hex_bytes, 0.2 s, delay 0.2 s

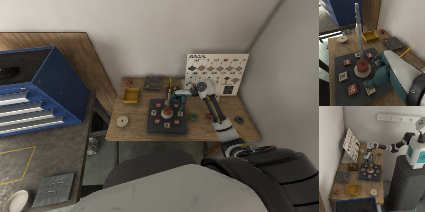R 97 564 393, -34 87 -37, -71 3 71, 47, tips 15 4 125, 15 89 125, 6 43 70, -10 41 60, -22 40 55. Base. Camera 679, 0 82 57, 100 0 0

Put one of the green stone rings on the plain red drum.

72A55E8198C77FD68E82680080080080080080080080C8138007FC80E800800800800800800
